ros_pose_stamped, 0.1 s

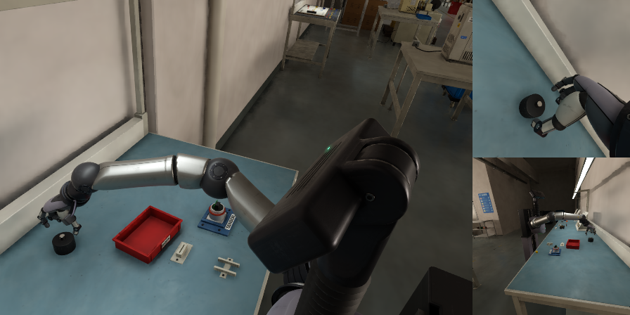R 683 -69 875, 0 0 -100, 97 25 0, 45, tips 13 0 101, 13 79 102, 5 37 62, -9 34 55. Base. Camera 78 288 1515, 33 -77 -54, -89 -45 10
pose: {position: {x: 0.6830, y: -0.0686, z: 0.8750}, orientation: {x: -0.612, y: -0.791, z: 0.001, w: 0.001}}
gripper: {position: 0.0451}
thumb: {thumb_x: 0.0129, thumb_y: -0.0002, thumb_z: 0.1008}
index: {index_x: 0.0128, index_y: 0.0785, index_z: 0.1016}
middle: {middle_x: 0.0051, middle_y: 0.0366, middle_z: 0.0621}
ring: {ring_x: -0.0086, ring_y: 0.0340, ring_z: 0.0551}
base: {forward: 0.0000, left: 0.0000, turn_left: 0.000}

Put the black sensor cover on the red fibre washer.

pose: {position: {x: 0.6893, y: -0.0692, z: 0.8720}, orientation: {x: -0.615, y: -0.788, z: 0.001, w: 0.000}}
gripper: {position: 0.0450}
thumb: {thumb_x: 0.0129, thumb_y: 0.0003, thumb_z: 0.1003}
middle: {middle_x: 0.0051, middle_y: 0.0366, middle_z: 0.0622}
ring: {ring_x: -0.0086, ring_y: 0.0338, ring_z: 0.0550}
base: {forward: 0.0000, left: 0.0001, turn_left: 0.000}
